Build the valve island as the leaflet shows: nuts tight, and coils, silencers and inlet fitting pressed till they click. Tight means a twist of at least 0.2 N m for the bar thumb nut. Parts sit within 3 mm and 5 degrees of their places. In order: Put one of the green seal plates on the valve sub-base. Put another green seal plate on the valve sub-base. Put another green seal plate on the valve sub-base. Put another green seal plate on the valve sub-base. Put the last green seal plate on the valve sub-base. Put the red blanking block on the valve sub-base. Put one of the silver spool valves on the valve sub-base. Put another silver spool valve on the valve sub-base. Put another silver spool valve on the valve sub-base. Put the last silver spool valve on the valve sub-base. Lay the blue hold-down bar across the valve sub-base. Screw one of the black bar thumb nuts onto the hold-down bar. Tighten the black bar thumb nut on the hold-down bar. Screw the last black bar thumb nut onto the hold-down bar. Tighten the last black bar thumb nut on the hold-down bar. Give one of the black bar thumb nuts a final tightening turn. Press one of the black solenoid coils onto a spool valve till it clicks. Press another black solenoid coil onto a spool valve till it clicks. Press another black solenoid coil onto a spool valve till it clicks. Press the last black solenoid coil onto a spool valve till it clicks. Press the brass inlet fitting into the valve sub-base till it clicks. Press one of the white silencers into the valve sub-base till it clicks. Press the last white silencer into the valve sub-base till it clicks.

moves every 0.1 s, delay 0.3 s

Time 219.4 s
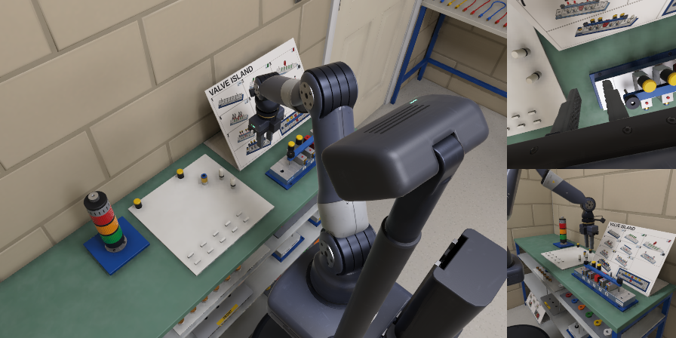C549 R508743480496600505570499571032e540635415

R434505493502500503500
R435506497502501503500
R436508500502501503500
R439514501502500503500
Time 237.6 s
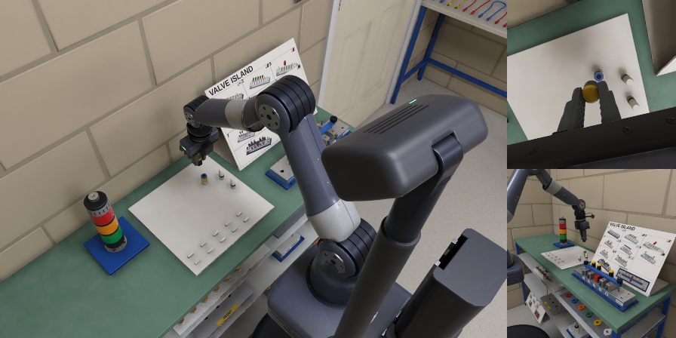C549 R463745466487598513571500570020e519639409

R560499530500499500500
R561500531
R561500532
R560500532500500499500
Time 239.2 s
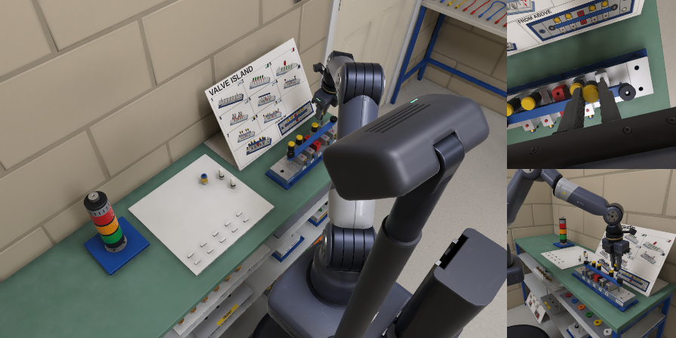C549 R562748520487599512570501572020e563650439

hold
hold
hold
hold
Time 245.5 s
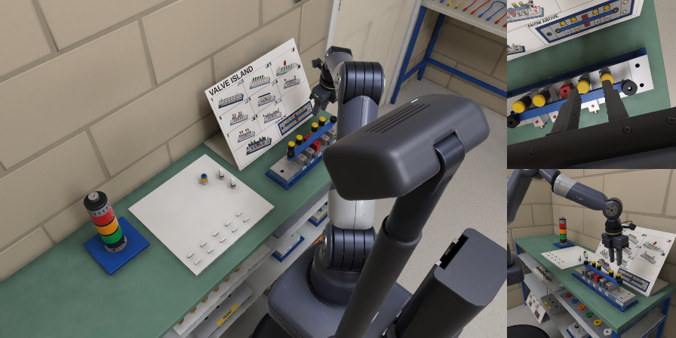C549 R555742516488599511572500569031e560645434

R442504463497509499500
R441504464497509499500
R439504465497509499500
R439504467497508499500
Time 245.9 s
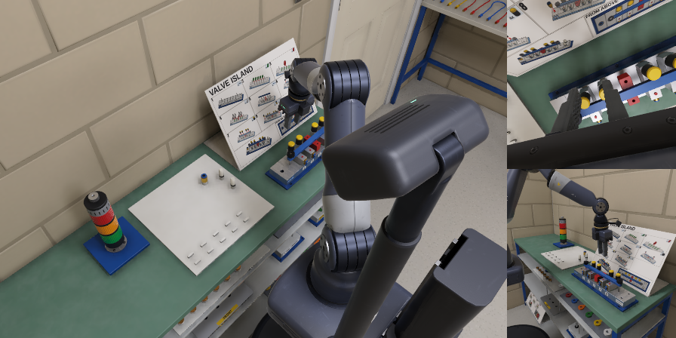C549 R530742500492599508581502559031e548639425

R439504469497508499500
R438504471498509499500
R439505472498509499500
R440509473497509499500
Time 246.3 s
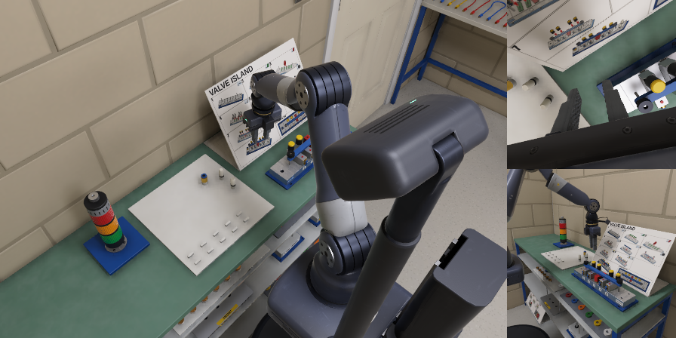C549 R501745483496600505589502546031e533638418

R446515475497508499500
R456525480498506499500
R467532485499505500500
R482529492
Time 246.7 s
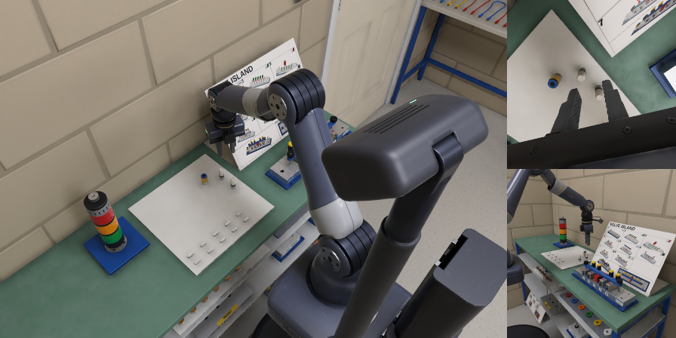C549 R475748471499600501594500534031e519643417

R493520497
R499511499500500500500
R501503500
hold
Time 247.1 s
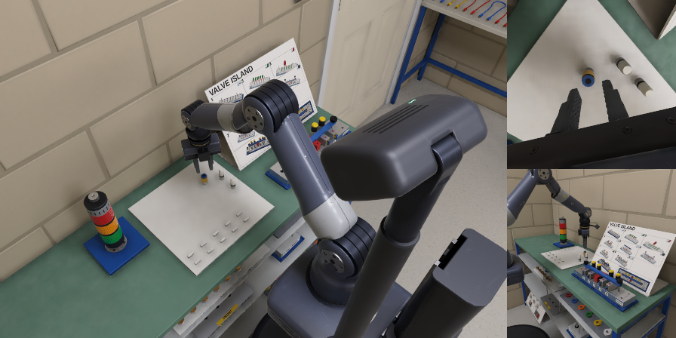C549 R462760466500600500596500528031e510650419

hold
hold
hold
R502499500
hold
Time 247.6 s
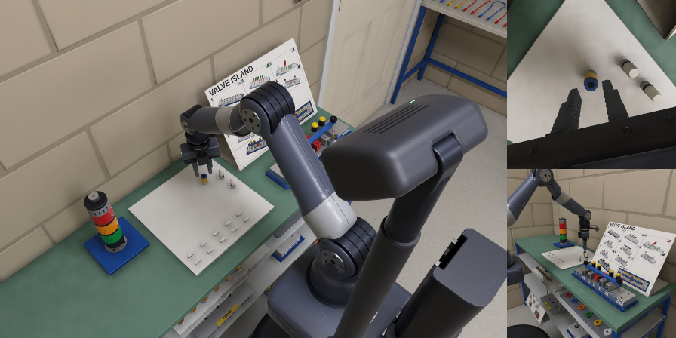C549 R462762466500600500596500528031e510651419

R502499500
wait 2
R501500500
R500503500
R500508500
R499513500
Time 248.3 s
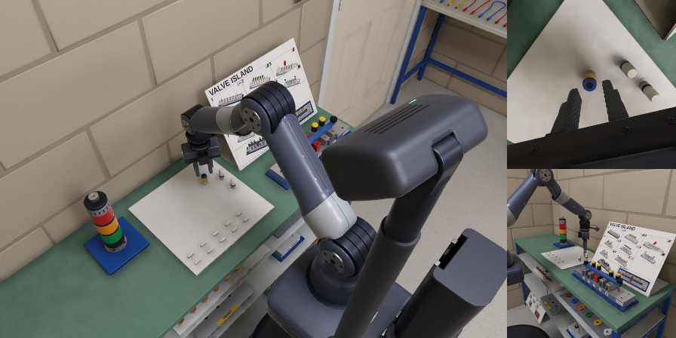C549 R463762466500600500596500528031e510651419

R500517500
R500516500
R501512500
R501506500
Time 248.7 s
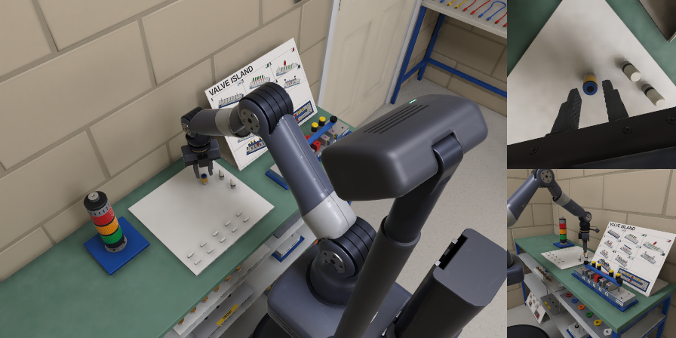C549 R462765466500600500596500528031e509653421

hold
R501500500
hold
hold
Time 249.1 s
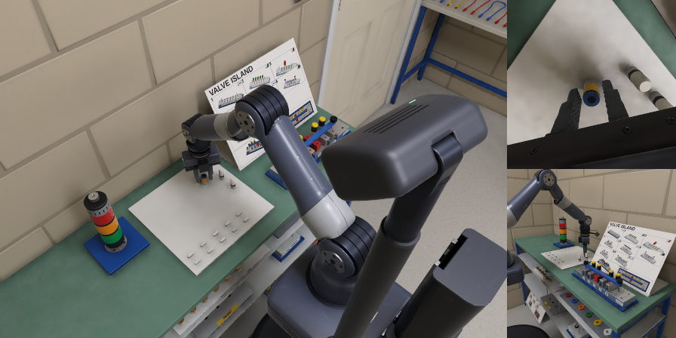C549 R462771466500600500596500528031e507656422

R501499499500500501469
hold
R501499500500500500500
hold
hold
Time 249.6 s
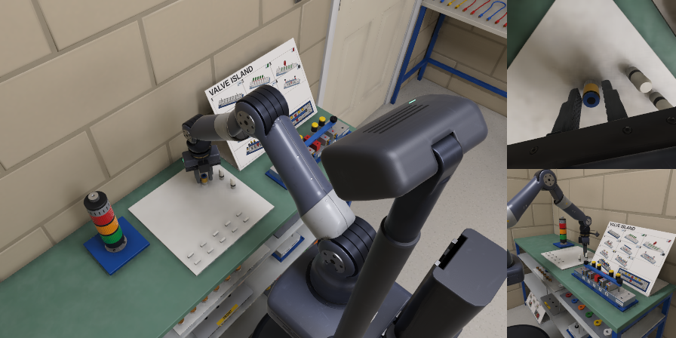C549 R462771466500600500596500528025e507656422

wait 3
R501489500
R502478500
R508463500500502500500
R516455501500504500500
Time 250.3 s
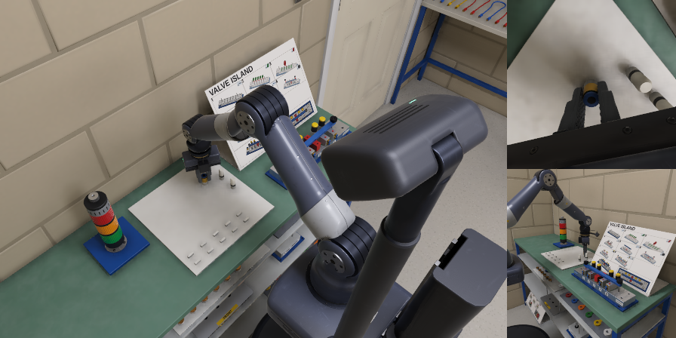C549 R462771466500600500596500528019e507656422

R530455503500507500500
R544463504500510500500
R555474506500513500500
R561485506500515500500
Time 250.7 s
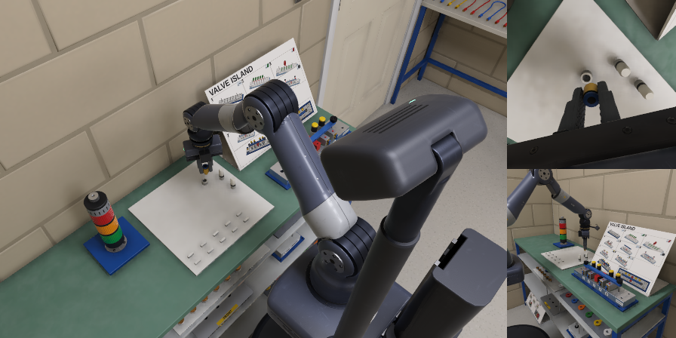C549 R465757467500600500597500526019e513648418

R564493507500515499500
R565498507500515499500
R563501507500515500500
R560503506500514500500
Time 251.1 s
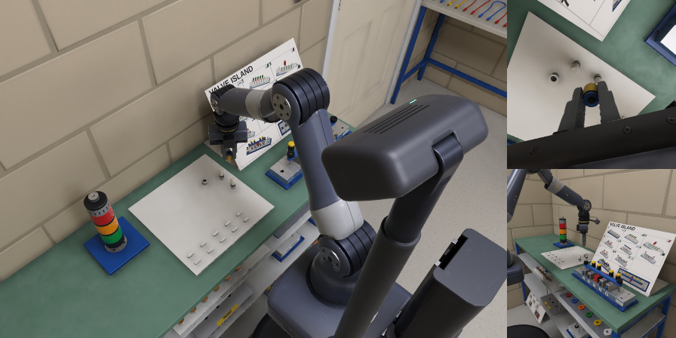C549 R487746469499600500600501508019e528637413

R553508506500513499500
R544515505500511499500
R526527503500506499500
R509535501
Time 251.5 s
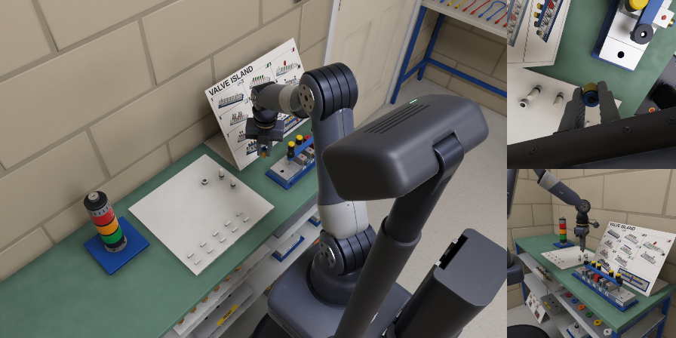C549 R514746472499600500599501486019e540633412

R500531500500500500500
R499521500
R500510499
hold
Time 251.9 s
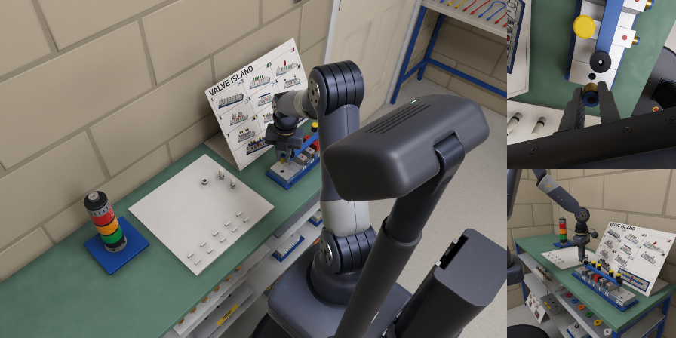C549 R526756473500600500597500476019e543636418

hold
hold
hold
hold
